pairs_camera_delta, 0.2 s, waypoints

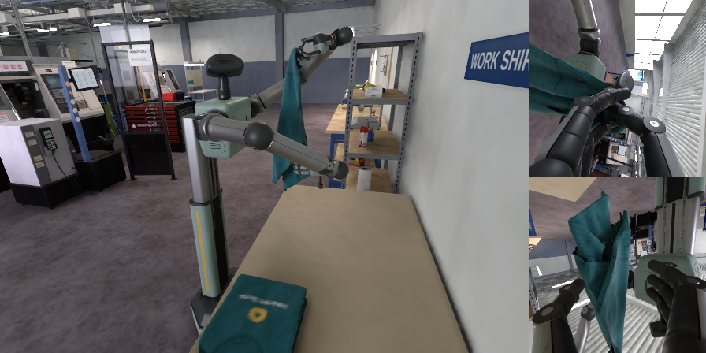R 187 -58 1310, -45 -14 88, -89 20 -42, 91, tips 0 -58 145, 23 51 146, 0 51 146, -23 51 146. L 152 -571 1277, -93 35 -9, -28 -87 -40, 0, tips 0 -5 139, 23 8 140, 0 -19 150, -23 3 143. Base. Camera 822, -3 -93 -36

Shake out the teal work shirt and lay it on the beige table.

R: position x=-3 y=-3 z=+18 rotation rx=-0.3 ry=+0.2 rz=-0.5 grip=-13 thumb thumb_x=+0 thumb_y=+8 thumb_z=-1 index index_x=+0 index_y=-5 index_z=+0 middle middle_x=+0 middle_y=-5 middle_z=+0 ring ring_x=+0 ring_y=-5 ring_z=+0 | L: position x=+0 y=+0 z=+0 rotation rx=+0.1 ry=+0.0 rz=+0.0 thumb thumb_x=+0 thumb_y=-16 thumb_z=-11 index index_x=+0 index_y=-1 index_z=+0 middle middle_x=+0 middle_y=+29 middle_z=-12 ring ring_x=+0 ring_y=+7 ring_z=-4
